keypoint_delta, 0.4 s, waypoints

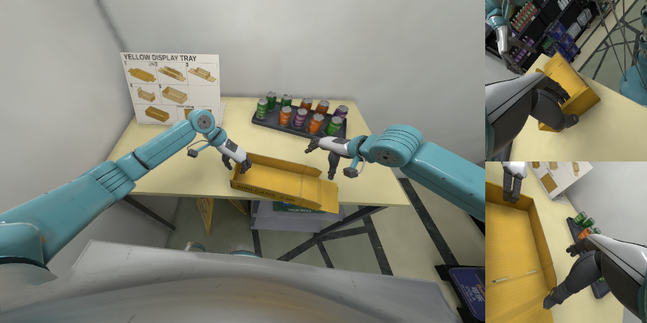R 260 455 307, 0 100 0, -40 0 92, 96, tips 15 -12 123, 21 106 124, 4 106 125. L -25 516 320, 0 100 0, -96 0 27, 30, tips 15 -24 124, 21 -69 125, 4 -70 125. Base. Camera 1418, 0 83 56, 100 0 0

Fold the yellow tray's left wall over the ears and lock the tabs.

R525504503523501514478501487t500500500i500501500 L525460504495500501503500498t500501500i500499500m500499500 B500500500
